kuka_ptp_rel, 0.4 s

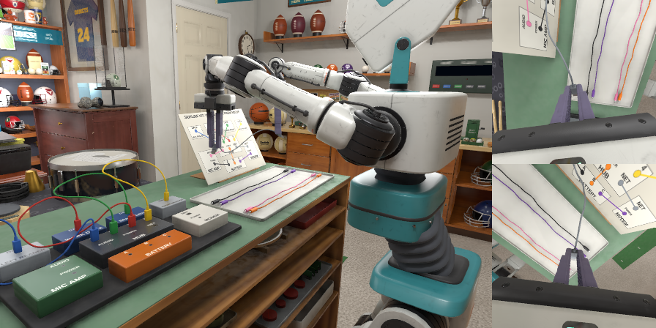R joints 110 19 -97 44 -77 106 -16, 594 -220 196, -4 -3 -100, 66 -75 0, 14. L joints 114 11 -109 46 -63 94 -35, 603 126 183, 4 -3 -100, -92 -39 -2, 14. Torso joints 335. Base. Camera -206 886 380, 64 -73 -23, -75 -66 1

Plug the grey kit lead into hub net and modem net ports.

R: PTP_REL {A1 2.29, A2 0.61, A3 0.32, A4 3.59, A5 1.48, A6 -4.22, A7 23.88}
R: GRIP(0.0)
L: PTP_REL {A1 1.27, A2 3.13, A3 3.23, A4 2.94, A5 2.12, A6 -7.09, A7 9.86}
L: GRIP(0.0)
